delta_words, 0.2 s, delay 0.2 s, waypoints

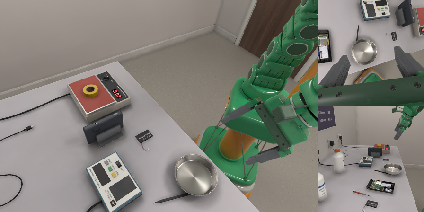R 220 381 256, -52 85 8, -49 -37 79, 94. Camera 707, 6 74 67, 100 -8 0

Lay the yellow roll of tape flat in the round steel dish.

R left 12 down 2 away 13
